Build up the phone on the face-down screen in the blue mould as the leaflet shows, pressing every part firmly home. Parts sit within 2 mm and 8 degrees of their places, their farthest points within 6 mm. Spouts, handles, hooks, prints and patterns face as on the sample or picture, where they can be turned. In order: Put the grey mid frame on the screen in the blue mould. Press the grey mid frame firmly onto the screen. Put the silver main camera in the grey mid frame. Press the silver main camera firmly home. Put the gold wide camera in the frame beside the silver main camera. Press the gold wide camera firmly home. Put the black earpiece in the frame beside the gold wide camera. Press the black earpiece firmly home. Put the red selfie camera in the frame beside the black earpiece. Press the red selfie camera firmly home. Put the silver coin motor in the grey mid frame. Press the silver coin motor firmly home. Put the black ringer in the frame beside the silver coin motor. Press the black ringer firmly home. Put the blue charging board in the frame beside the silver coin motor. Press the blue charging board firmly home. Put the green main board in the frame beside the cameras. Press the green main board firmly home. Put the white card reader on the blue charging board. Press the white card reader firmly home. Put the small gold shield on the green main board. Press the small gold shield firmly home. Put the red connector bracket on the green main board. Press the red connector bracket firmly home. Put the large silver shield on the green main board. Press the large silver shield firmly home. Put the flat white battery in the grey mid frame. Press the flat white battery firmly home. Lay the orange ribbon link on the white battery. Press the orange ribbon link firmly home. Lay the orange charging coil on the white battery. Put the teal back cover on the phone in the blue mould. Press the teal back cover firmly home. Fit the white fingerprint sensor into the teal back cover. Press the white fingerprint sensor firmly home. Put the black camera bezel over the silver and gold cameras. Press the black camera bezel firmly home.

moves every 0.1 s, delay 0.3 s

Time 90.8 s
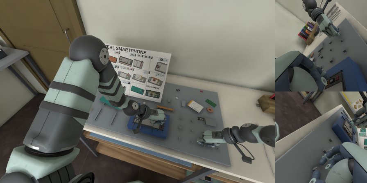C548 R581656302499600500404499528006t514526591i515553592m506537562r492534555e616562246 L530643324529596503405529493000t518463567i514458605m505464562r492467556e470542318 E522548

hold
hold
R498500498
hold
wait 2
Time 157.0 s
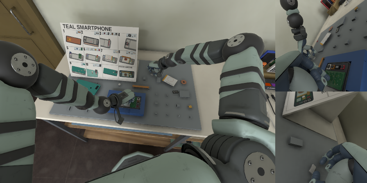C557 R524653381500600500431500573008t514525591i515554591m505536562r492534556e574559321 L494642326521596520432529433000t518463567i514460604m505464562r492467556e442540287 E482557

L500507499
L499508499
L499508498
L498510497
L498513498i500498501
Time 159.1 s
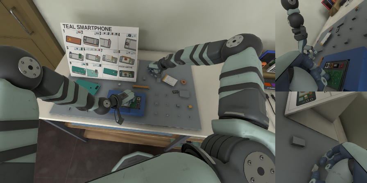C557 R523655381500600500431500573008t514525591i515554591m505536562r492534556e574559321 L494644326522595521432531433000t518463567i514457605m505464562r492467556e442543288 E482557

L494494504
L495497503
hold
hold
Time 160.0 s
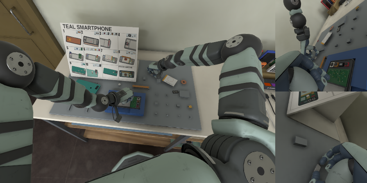C557 R523655380500600500431500573008t514525591i515554591m505536562r492534556e574559321 L492641327521596520431529433000t518463567i515459605m505464562r492467556e441540286 E482557

Ri500495500
Rt500499499i500499499
Rt501501498i501497498m500500498r500500498
Rt501502498i501496498m500500497
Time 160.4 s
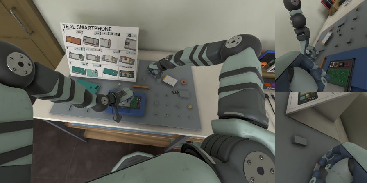C557 R523656381500600500431500573004t514528591i515552592m505536562r492534556e574560321 L492641327521596520431529433000t518463567i515459605m505464562r492467556e441540286 E482557

Rt501504498r500500497
Rt500504498m500500497
Rr500500498
Rm500500497r500500498
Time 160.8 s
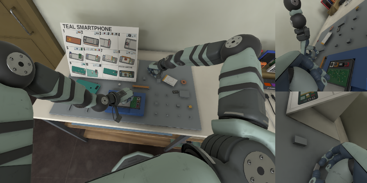C557 R523656381500600500431500573004t515526590i515551592m505537560r492534554e574560321 L492641327521596520431529433000t518463567i515459605m505464562r492467556e441540286 E482557

R499498499i501496498r500500498 L498498499
R499495499 L495494500500501501500
R499490498500501500500m500500498r500501498 L490488500500503502500
R498483496500503500500 L480486501500506503500
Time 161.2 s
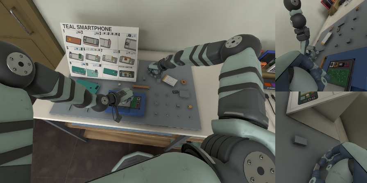C557 R523656381500600500431500573004t515527590i515551592m505537557r492534551e574560321 L492641327521596520431529433000t518463567i515459605m505464562r492467556e441540286 E482557

R494477493500505500500 L469486503499509504500
R484473487500509500500 L459488505499512505500
R475472479500512500500t500504499m500501499r500501499 L453490506498514506500
R468474472500515500500 L452493507498516507500
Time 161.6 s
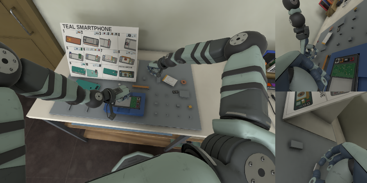C557 R523651380500600500433500575004t515527590i516551592m505537555r492534549e574557320 L486637328518597518426526438000t518463567i515459605m505464562r492467556e438536284 E482557

R464479468500517500500 L452495506497516507500
R463485467500518499500 L454497505497516506500
R462489466500518500500e456487504 L453498506497516506500
R461492465500518500500e449491503 L452500506496516506500
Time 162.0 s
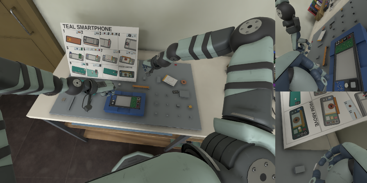C557 R512640371500600500449500586005t515527591i516551592m505537554r492535548e572547318 L467633331512598512412517455000t518463567i515459605m505464562r492467556e430533281 E482557

R462496465500519500500 L453502506496515506500
R462499466500519500500 L458504505497513505500
R461501465499519500500 L464505503497510504500
R461505465499519500500 L475506502498508502500
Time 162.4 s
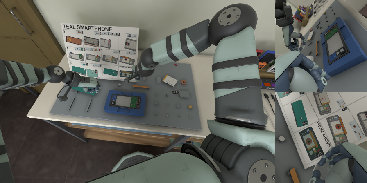C557 R496636357500600501473500596005t515527591i516551592m505538554r492536548e554541319 L446633335506600505403507476000t518463567i515459605m505464562r492467556e422538281 E482557

R463508466500518500500 L485506501499505501500
R467513469500515500500 L494504500499502501500
R473516474500512500500
R482518483500509500500
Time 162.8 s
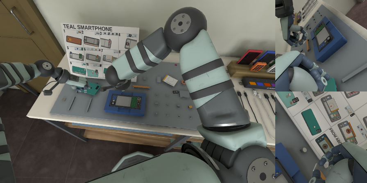C557 R480637342501600500501500600005t515527591i516551592m505538554r492536548e527541316 L433636337502600502401502490000t518463567i515459605m505464562r492467556e416547282 E482557

R492517491501506500500
R498511496
R500503499500501501500
hold
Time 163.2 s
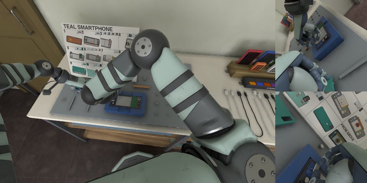C557 R469644333502600500517500598005t515527591i516551592m505538554r492536548e508549309 L432636337501600501400501491000t518463567i515459605m505464562r492467556e415549283 E482557

hold
hold
hold
R502499500 L502499499
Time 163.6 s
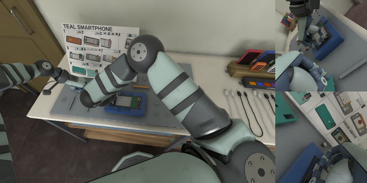C557 R468646332501600500519499598005t515527591i516551592m505538554r492536548e506551308 L432637337501600501400501491000t518463567i515459605m505464562r492467556e415549283 E482557

R503499500
hold
L502499499
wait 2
R501500499500502500500
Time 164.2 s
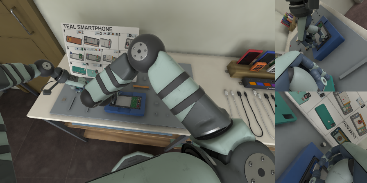C557 R469646333501600500519499598005t515527591i516551592m505538554r492536548e506551309 L432636337501600501400501491000t518463567i515459605m505464562r492467556e415549283 E482557

R502501500499504500500
R502501500
R502501500
R502501499
R501501499
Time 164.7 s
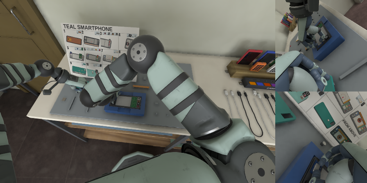C557 R469647333501600499523500597005t515527591i516551592m505538554r492536548e506552309 L432636337501600501400501491000t518463567i515459605m505464562r492467556e415549283 E482557

R501501499
hold
hold
hold
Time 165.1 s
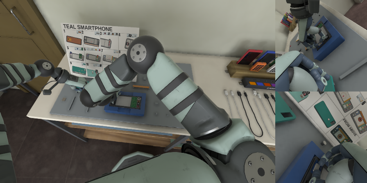C557 R469647333501600499523500597005t515527591i516551592m505538554r492536548e506552309 L432636337501600501400501491000t518463567i515459605m505464562r492467556e415549283 E482557

Rt500502499i500498499
Rt499500500i500499500
Rt500499500i500501500
hold
Rt500498500i500502500
Rt500499500m500499504r500499503
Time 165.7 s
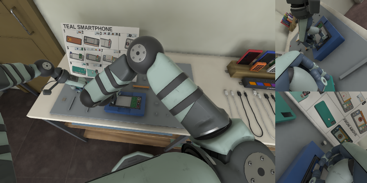C557 R469647333501600499523500597005t515527591i516551592m505538554r492536548e506553309 L432636337501600501400501491000t518463567i515459605m505464562r492467556e415549283 E482557

Ri499501500m500499506r500499504
R502497499i499501500m500499506r500499505 L505497499
R502494499m500500504r500499504 L512494498500500498500
R507491499500498500500m500500503 L523493497501500495500
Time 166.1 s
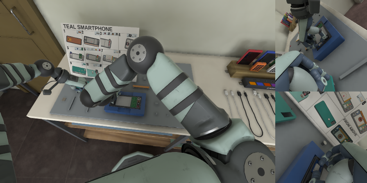C557 R469647333501600499523500597007t515525591i516553592m505537556r492535550e506553309 L432636337501600501400501491000t518463567i515459605m505464562r492467556e415549283 E482557

R516491498500494500500r500500502 L534495496501500493500
R527493497500489501500t500499500i500501500e528488514 L544499496501500491500
R538495496500483501500e539486518 L552503496501500489500
R545497495500479500500e547486518 L551506496501500488500
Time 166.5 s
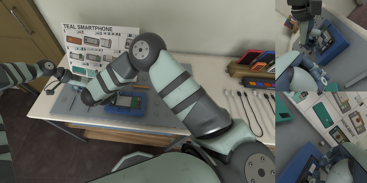C557 R471645333501600499520500598007t515525591i515554592m505536561r492534554e507551309 L438635336506600501401506491000t518463567i515459605m505464562r492467556e417548283 E482557

R549497495500477500500e556487517 L546510496501500489500
R548498494500476500500e566491516 L534512496501500492500
R546499494500475500500 L522513497501500495500
R544499495500476500500 L511511498501500497500
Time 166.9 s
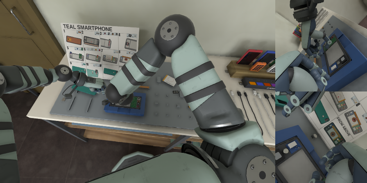C557 R487643331501600500494500600008t515524591i515554592m505536562r492534555e522544315 L459636335522598502403522491000t518463567i515459605m505464562r492467556e420549285 E482557

R541500495500477500500 L504505499
R538500495500477500500
R538500496500477499500
R538500496500477499500
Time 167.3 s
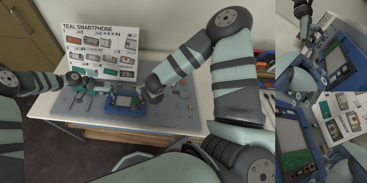C557 R506643329500600500459501591008t515524591i515555592m505536562r492534555e554542320 L467641334529596503405529491000t518463567i515459605m505464562r492467556e422554287 E482557

R539501496500475500500e577537449
R540501496501474500500e565541443
R542502496501474500500
R542503495501474500500
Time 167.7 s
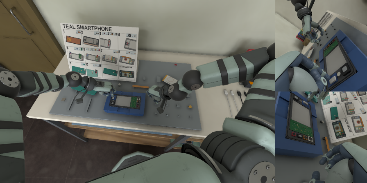C557 R520643328501600499435501576008t515524591i515555592m505536562r492534555e593553308 L467641334529596504405529491000t518463567i515459605m505464562r492467556e421555287 E482557

R542503495500474499500
R542504494500474499500
R545505494500475499500
R548506494500475499500
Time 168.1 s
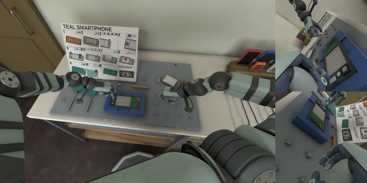C557 R540644327499600500409499541008t515524591i515555592m505536562r492534555e616572284 L467641334529596504405529491000t518463567i515459605m505464562r492467556e421555288 E482557

R547507494500477499500
R542508495500480499500
R531510496500485498500
R520510497500489498500
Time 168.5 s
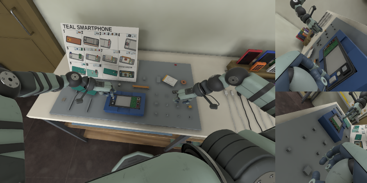C557 R559647325499600500400499506008t515524591i515555592m505536562r492534555e619584273 L467641334529596504405529491000t518463567i515459605m505464562r492467556e421555288 E482557

R510506498500494499500
hold
hold
hold
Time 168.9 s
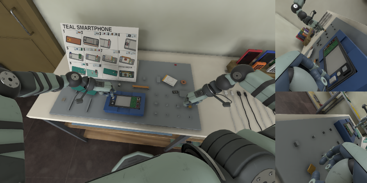C557 R571651324499600500401499486008t515524591i515555592m505536562r492534555e619581275 L467641334529596504405529491000t518463567i515459605m505464562r492467556e421555288 E482557

hold
hold
R498499498 L498500498
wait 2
R499499498
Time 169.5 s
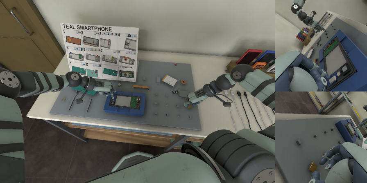C557 R571651324500600500401500485008t515524591i515555592m505536562r492534555e619581275 L467641334529596504405529491000t518463567i515459605m505464562r492467556e421555288 E482557

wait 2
L499502499
L499506500
L499508499
L499508499
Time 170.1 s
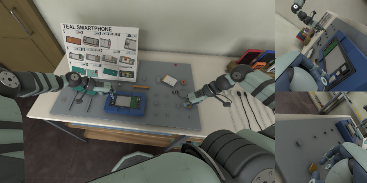C557 R571651323500600500401500485008t515524591i515555592m505536562r492534555e619581275 L467642334529596504405529491000t518463567i515459605m505464562r492467556e421555288 E482557

L499508498
L499510498499500500500
L498512498
R499500500 L498514498
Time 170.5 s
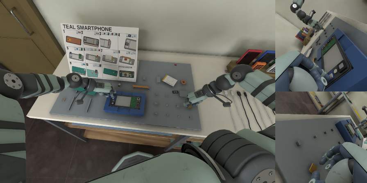C557 R571651323500600500401500485008t515524591i515555592m505536562r492534555e619581275 L467644335529596504405529491000t518463567i515459605m505464562r492467556e420558288 E482557

R499502499500499500500 L498516498
R499504498499498501500 L498517498i499500500
hold
hold
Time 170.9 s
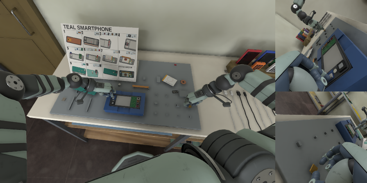C557 R571651324500600500401500485008t515524591i515555592m505536562r492534555e619581277 L466644336530595504405530492000t518463567i515459605m505464562r492467556e420559289 E482557

hold
hold
hold
R498500503
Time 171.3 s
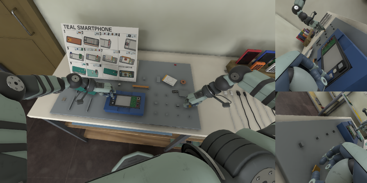C557 R571652324499600499401499483008t515524591i515555592m505536562r492534555e618580278 L466644336531595504405531492000t518463567i514459605m505464562r492467556e419560290 E482557

hold
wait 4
L499512499
L499507499
L499502499i500501500
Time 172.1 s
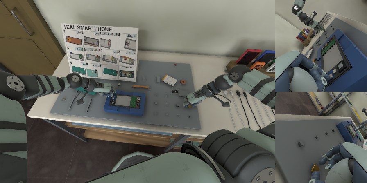C557 R570652324499600500401499483008t515524591i515555592m505536562r492534555e618579278 L466644336531595504405531492000t518463567i514459605m505464562r492467556e419560290 E482557

R499499500 L499497499
R499500499 L500493499
R499501498 L500490500
R500502497 L499490503
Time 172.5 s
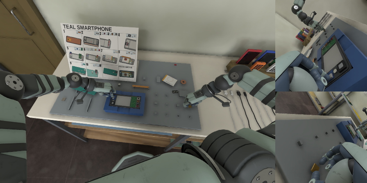C557 R570652324499600499401499483008t515524591i515555592m505536562r492534555e618579277 L466644335530595503405530491000t518463567i514459605m505464562r492467556e420559289 E482557

R500502498 L499494505
L499497504
hold
hold
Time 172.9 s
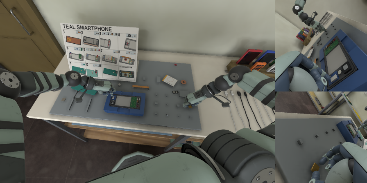C557 R570653323499600499401499483008t515524591i515555592m505536562r492534555e619579277 L466641336529596503405529491000t518463567i514460605m505464562r492467556e420556288 E482557

hold
hold
hold
R500499497
R500499496
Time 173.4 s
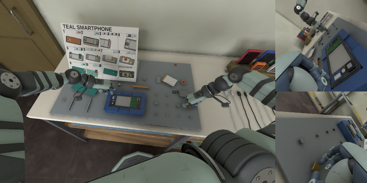C557 R571654323499600499401499483008t515524591i515555592m505536562r492534555e619579277 L466640337529596503405529491000t518463567i514460605m505464562r492467556e420556288 E482557

hold
hold
hold
hold
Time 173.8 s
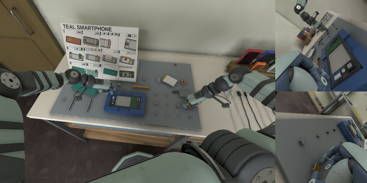C557 R571654323499600499401499483008t515524591i515555592m505536562r492534555e619580276 L466640337529596503405529491000t518463567i514460605m505464562r492467556e420556288 E482557

Rt500502500i500498500
Rt500505500i501495500
Ri501495500
Ri501495500
Rt500499499i500498499
Rt500502498i500496497m500500498r500500498
Rm500500497 L500500499
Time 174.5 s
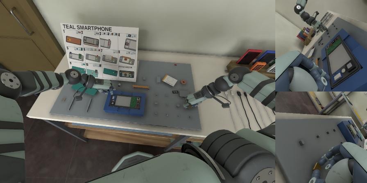C557 R571654323499600499401499483004t515527591i515552592m505536562r492534555e619580276 L466640337529596503405529491000t518463567i514460605m505464562r492467556e420556288 E482557

R500499498t501505498i501496498r500500497
Rm500500497
Rr500500498
Rt500505498m500500497r500500498
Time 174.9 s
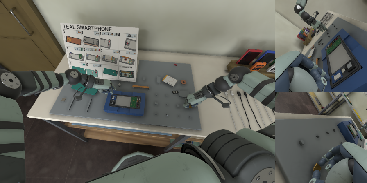C557 R571653323499600499401499483005t515526590i515550592m505536561r492534554e619580276 L466640337529596503405529491000t518463567i514460605m505464562r492467556e420557288 E482557

L499498498500499500500
R499495499m500500498r500500498 L499494495499496501500
R498490499 L500489490498493502500
R491486499500501500500 L501487482497489504500
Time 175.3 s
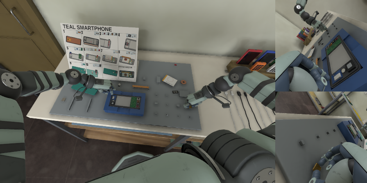C557 R571653322499600499401499483004t515526591i516550592m505536557r492534551e619580276 L466640337529596503405529491000t518463567i514460605m505464562r492467556e420557288 E482557

R482484499500503499500m500501499r500501499 L501488475496485506500
R468484500500504499500 L500490469496482507500
R456486501500506500500 L500493467495480508500
R449489502500507500500 L500496466496478508500
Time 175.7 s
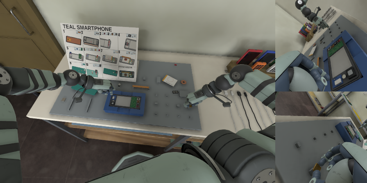C557 R569650323499600499401498484004t514526591i516550592m505536555r492534550e619580275 L467637333525597503405526481000t518463567i514460605m505464562r492467556e422547285 E482557

R447491503501508499500 L500499466496479508500
R445493502501508499500 L500501468497481508500
R445495502500509500500 L501502471498483507500
R445498502500509500500 L500504477499487505500
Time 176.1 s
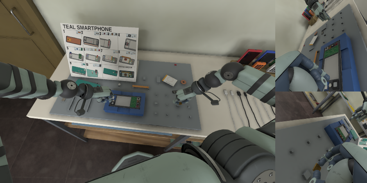C557 R552645324500600499400500492005t514526591i516550592m505537555r492535549e617575281 L466634320513599502413513453000t518463567i514460605m505464562r492467556e428530279 E482557

R444499502500509500500 L500505483499492503500
R443500502500508500500e456486541 L499504491500496502500
R444501502500508500500e452491538
R448502501501507500500e454494532
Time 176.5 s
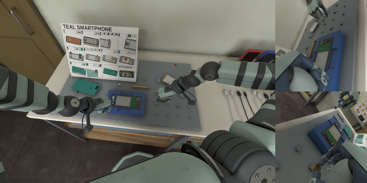C557 R529643325502600499400502504005t514526591i516550592m505537555r492535549e606560298 L466635308503600501427503432000t518463567i514460605m505464562r492467556e436523275 E482557

R454504501501506500500
R466506500500504500500
R477507500500502500500
R489504500
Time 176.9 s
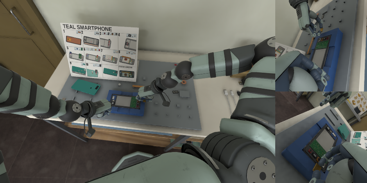C557 R506643326503600499401503516005t514526591i516550592m505537555r492535549e587555314 L466636306501600501429501429000t518463567i514460605m505464562r492467556e438522274 E482557

hold
hold
hold
R500500499
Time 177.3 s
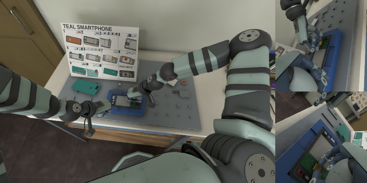C557 R496646327503600499402504519005t514526591i516550592m505537555r492535549e576555320 L466636306501600501429501430000t518463567i514460605m505464562r492467556e438522274 E482557

Rt502505498i500496499r500501499
hold
R500500500
hold
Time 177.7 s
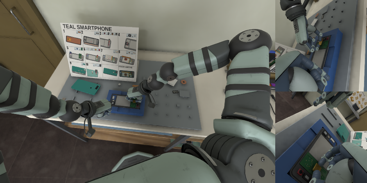C557 R495646327503600499402503519005t514526591i516550592m505537555r492535549e575555320 L466636306501600501429501430000t518463567i514460605m505464562r492467556e438522274 E482557

hold
hold
R500500499497491502500
R500500500495482504500
